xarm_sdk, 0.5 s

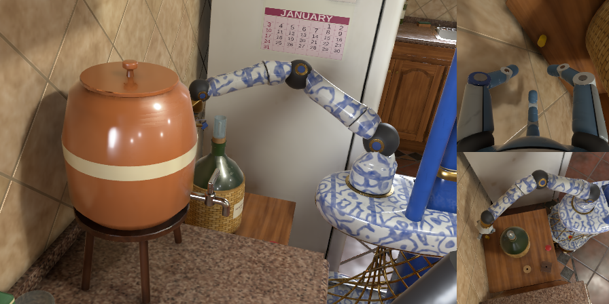R 739 42 195, 35 3 -94, -33 94 -9, 55, tips 0 -36 146, 31 18 146, -31 18 146. Base. Camera 343 1416 959, 13 -88 -47, -98 -18 8
arm.set_servo_cartesian([739.3, 42.4, 194.8, -174.4, 19.9, -158.9])
arm.set_gripper_position(330)
arm.move_thumb(0.0, -35.8, 146.3)
arm.move_index(30.7, 17.8, 146.1)
arm.move_middle(-30.8, 17.9, 146.3)
base.move(0.0, 0.0, 0.0)

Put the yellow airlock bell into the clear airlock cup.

arm.set_servo_cartesian([748.5, 37.2, 96.3, -174.3, 11.7, -153.8])
arm.move_index(31.0, 18.6, 146.1)
arm.move_middle(-31.1, 17.5, 146.2)
base.move(0.0, -0.2, 0.0)
